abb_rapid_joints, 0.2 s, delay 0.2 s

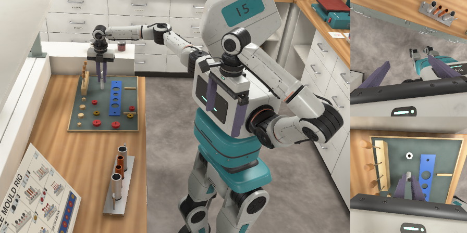R joints 89 91 -97 60 -86 83 -91, 308 -723 69, 0 0 -100, -86 50 0, 17. L joints 161 47 -104 104 -32 114 -115, 252 215 454, 0 0 -100, 0 -100 0, 128. Torso joints 398. Base. Camera 870 970 1169, -41 -69 -60, -88 47 7
T_ROB_R: MoveAbsJ [89.1,91.2,-96.6,60.3,-86.3,83.4,-90.8], vmax, fine, tool0;
T_ROB_R: g_MoveTo 16.7;
T_ROB_L: MoveAbsJ [161.1,46.6,-104.3,104.4,-31.8,113.8,-115.3], vmax, fine, tool0;
T_ROB_L: g_MoveTo 128.0;
Set_torso [398.1];
Set_base [0.0,0.0,0.0];

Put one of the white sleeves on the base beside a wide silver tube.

T_ROB_R: MoveAbsJ [93.6,93.8,-88.0,69.6,-92.2,95.2,-84.0], vmax, fine, tool0;
T_ROB_R: g_MoveTo 0.0;
T_ROB_L: MoveAbsJ [161.1,46.5,-104.3,104.4,-31.8,113.8,-115.3], vmax, fine, tool0;
